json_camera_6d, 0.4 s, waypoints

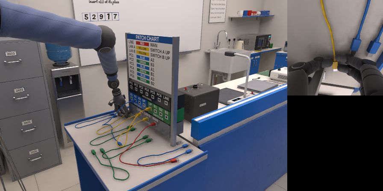R -136 148 1526, 24 87 42, -61 -20 76, 8, tips 0 -17 157, 15 9 159, -15 17 160. Base. Camera 1464, -2 -94 -34
{"arm": {"position": [-0.136, 0.148, 1.526], "rotation": [-0.753, 0.442, -0.488, -0.613, -0.202, 0.764], "gripper": 0.008, "thumb": [0.000, -0.017, 0.157], "index": [0.015, 0.009, 0.159], "middle": [-0.015, 0.017, 0.160]}, "base": [0.000, 0.000, 0.000]}

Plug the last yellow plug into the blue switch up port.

{"arm": {"position": [-0.136, 0.147, 1.525], "rotation": [-0.753, 0.442, -0.487, -0.613, -0.202, 0.764], "gripper": 0.000, "thumb": [0.000, -0.001, 0.149], "index": [0.015, -0.005, 0.152], "middle": [-0.015, 0.002, 0.153]}, "base": [0.000, 0.000, 0.001]}
